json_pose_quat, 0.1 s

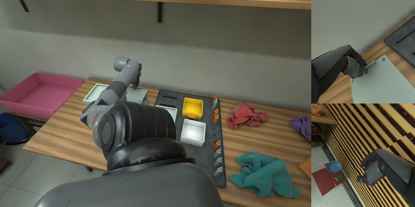R 380 -562 292, 0 3 -100, 100 6 0, 28, tips 17 24 124, 25 69 125, 6 68 125, -13 41 67. L 64 840 105, -3 -8 -100, -42 -90 9, 0, tips 16 -38 124, 24 -54 125, 6 -55 125, -14 -43 57. Base. Head 80 45. Camera 64 80 705, 12 69 -71, 99 -17 0
{"right": {"position": [0.380, -0.562, 0.292], "rotation": [0.010, -0.685, -0.728, -0.009], "gripper": 0.028, "thumb": [0.017, 0.024, 0.124], "index": [0.025, 0.069, 0.125], "middle": [0.006, 0.068, 0.125], "ring": [-0.013, 0.041, 0.067]}, "left": {"position": [0.064, 0.840, 0.105], "rotation": [0.044, 0.976, -0.215, -0.007], "gripper": 0.000, "thumb": [0.016, -0.038, 0.124], "index": [0.024, -0.054, 0.125], "middle": [0.006, -0.055, 0.125], "ring": [-0.014, -0.043, 0.057]}, "base": [0.000, 0.000, 0.000], "head": [1.401, 0.789]}

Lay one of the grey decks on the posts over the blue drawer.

{"right": {"gripper": 0.027, "thumb": [0.017, 0.024, 0.123], "ring": [-0.013, 0.041, 0.066]}, "left": {"position": [0.064, 0.840, 0.099], "rotation": [0.043, 0.976, -0.215, -0.007], "thumb": [0.023, -0.073, 0.106], "index": [0.022, -0.034, 0.116], "middle": [0.006, -0.038, 0.115], "ring": [-0.013, -0.043, 0.057]}}
